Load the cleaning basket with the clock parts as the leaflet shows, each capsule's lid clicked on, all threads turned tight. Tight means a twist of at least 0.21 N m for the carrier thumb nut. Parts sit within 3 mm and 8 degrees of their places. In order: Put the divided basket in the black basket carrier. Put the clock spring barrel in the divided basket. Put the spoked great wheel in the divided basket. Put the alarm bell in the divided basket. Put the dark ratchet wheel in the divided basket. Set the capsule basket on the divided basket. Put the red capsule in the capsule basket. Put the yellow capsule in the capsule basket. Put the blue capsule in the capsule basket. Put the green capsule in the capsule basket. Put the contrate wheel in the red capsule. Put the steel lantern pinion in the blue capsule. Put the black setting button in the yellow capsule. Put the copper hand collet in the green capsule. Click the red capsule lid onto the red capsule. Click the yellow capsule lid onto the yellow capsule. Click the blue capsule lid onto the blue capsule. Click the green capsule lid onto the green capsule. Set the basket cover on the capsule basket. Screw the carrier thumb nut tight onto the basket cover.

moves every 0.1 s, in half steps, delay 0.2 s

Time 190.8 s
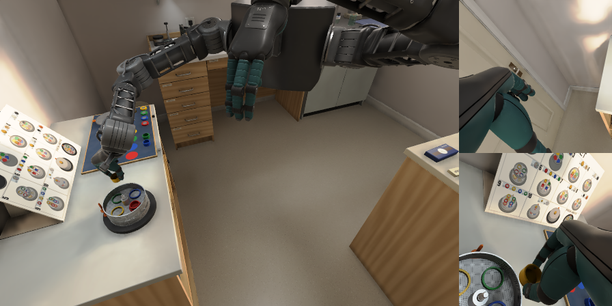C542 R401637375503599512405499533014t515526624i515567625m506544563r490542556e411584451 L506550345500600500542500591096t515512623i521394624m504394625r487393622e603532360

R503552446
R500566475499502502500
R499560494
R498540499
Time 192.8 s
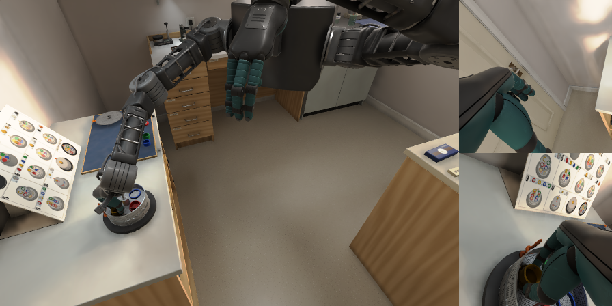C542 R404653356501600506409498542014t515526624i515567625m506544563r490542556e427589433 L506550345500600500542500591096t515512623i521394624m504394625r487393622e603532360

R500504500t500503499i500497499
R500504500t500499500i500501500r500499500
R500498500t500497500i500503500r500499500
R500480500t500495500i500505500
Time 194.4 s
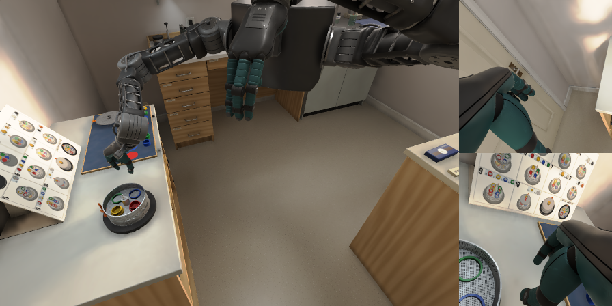C542 R402643393499600503405499530025t515519624i515575626m506543574r490540566e404584472 L506550345500600500542500591096t515512623i521394624m504394625r487393622e603532360

R495518611500488500500
R495518611500488498500
R494518609498486499500
R493518611498486500500
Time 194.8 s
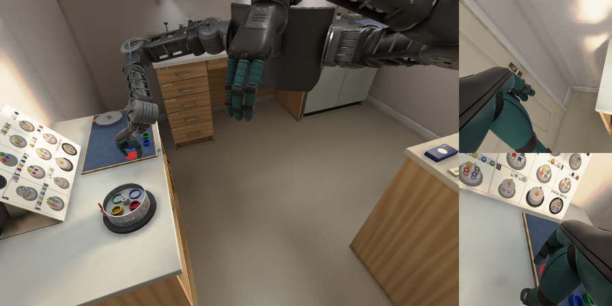C542 R401647417499600503402498520025t515519624i515575626m506543574r490540566e402577496 L506550345500600500542500591096t515512623i521394624m504394625r487393622e603533360

R495518611498488500500
R495518604500490500500
R495520594500490500500
R495524571
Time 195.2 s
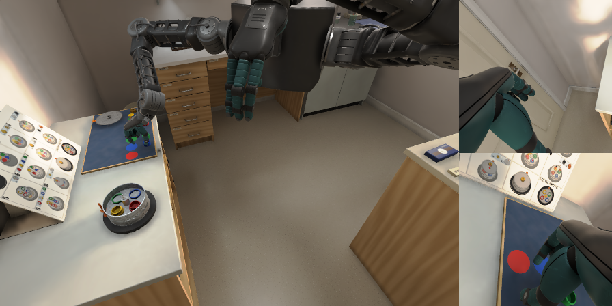C542 R399650440499600501401499511025t515519624i515575626m506543574r490540566e406563518 L506550345500600500542500591096t515512623i521394624m504394625r487393622e603533360

R497528546500496500500
R499520521
R500506506500500500500
hold
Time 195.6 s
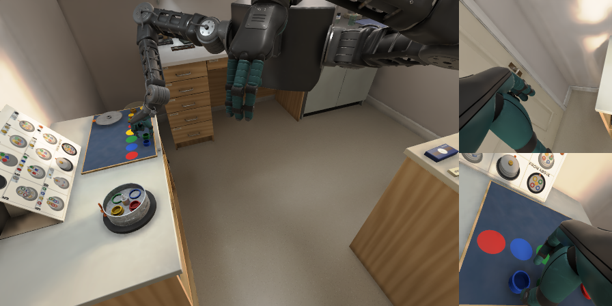C542 R398655456499600501400499505025t515519624i515575626m506543574r490540566e411554527 L506550345500600500542500591096t515512623i521394624m504394625r487393622e603533360

hold
R500514492
R500528485
R501530487
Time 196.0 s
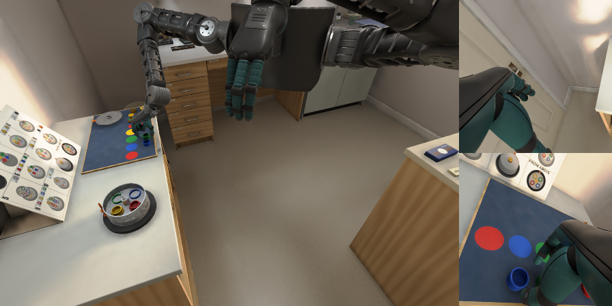C542 R398656457499600501400499505025t515519624i515575626m506543574r490540566e411554527 L506550345500600500542500591096t515512623i521394624m504394625r487393622e603533360

R500524494
R500514498
hold
R500500500
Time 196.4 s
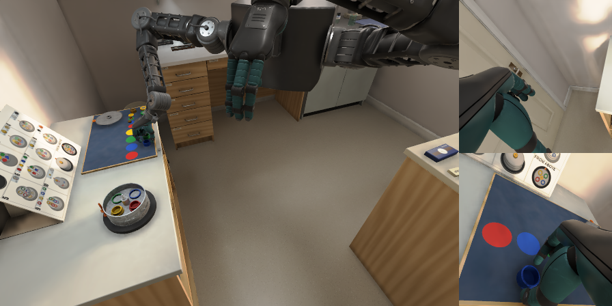C542 R398662455499600501400499505025t515519624i515575626m506543574r490540566e409558524 L506550345500600500542500591096t515512623i521394624m504394625r487393622e603533360

hold
Rt500505500i500495500
hold
Ri500494500
Rt500503500i500494500
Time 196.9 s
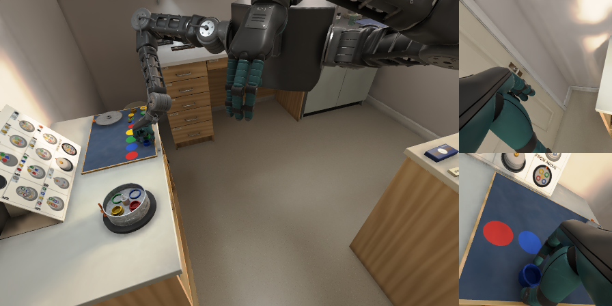C542 R398662455499600501400499505022t515521624i515573626m506543574r490540566e408558523 L506550345500600500542500591096t515512623i521394624m504394625r487393622e603533360

Rt500503500i500494500
Ri500494500
Ri501496499
Rt500508498i501491497m500500498r500500498
Rt501513497i502488496m500500497r500500497
